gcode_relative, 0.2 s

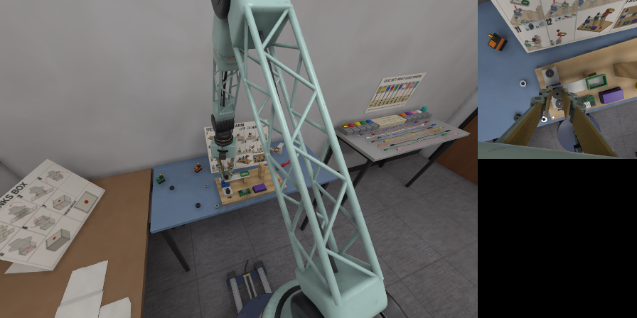R 719 42 112, 0 0 -100, -42 -91 0, 26. Base. Camera 59 184 826, 71 -23 -66, -31 -95 0

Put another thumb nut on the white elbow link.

G91 G1 X0.1 Y-0.1 Z1.0 A0.0 B0.2 C-17.9 S0.0
